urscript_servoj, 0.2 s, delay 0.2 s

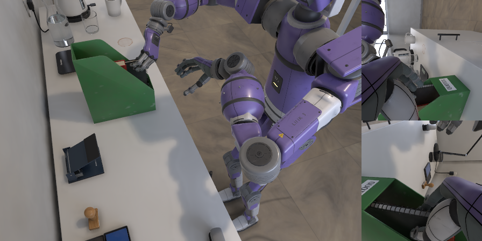R joints 24 72 -13 118 88 -44 -81, 466 -271 1088, 74 -5 -67, 2 100 -5, 9, tips 17 33 125, 23 57 126, 5 56 126, -12 55 121. L joints 80 24 -85 138 24 -69 -2, 338 -110 1105, 76 -14 -64, 18 98 0, 76, tips 15 -1 124, 21 -92 125, 4 -93 126, -13 -92 122. Torso joints 523. Camera 609 569 1784, -23 -60 -77, -94 34 1
servoj([0.4131, 1.2526, -0.2231, 2.0584, 1.5418, -0.7731, -1.4123]) # right
rq_move(232) # right
set_thumb([0.017, 0.033, 0.125]) # right
set_index([0.023, 0.057, 0.126]) # right
set_middle([0.005, 0.056, 0.126]) # right
set_ring([-0.012, 0.055, 0.121]) # right
servoj([1.4044, 0.4162, -1.4896, 2.4061, 0.4139, -1.2013, -0.0374]) # left
rq_move(52) # left
set_thumb([0.015, -0.001, 0.124]) # left
set_index([0.021, -0.092, 0.125]) # left
set_middle([0.004, -0.093, 0.126]) # left
set_ring([-0.013, -0.092, 0.122]) # left
set_torso([0.523])

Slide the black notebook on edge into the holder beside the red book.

servoj([0.3234, 1.3367, -0.1496, 2.1212, 1.5770, -0.7225, -1.3782]) # right
rq_move(212) # right
set_thumb([0.017, 0.028, 0.125]) # right
set_index([0.023, 0.063, 0.126]) # right
set_middle([0.005, 0.063, 0.126]) # right
set_ring([-0.012, 0.062, 0.121]) # right
rq_move(53) # left
set_thumb([0.014, -0.001, 0.124]) # left
set_ring([-0.013, -0.093, 0.122]) # left
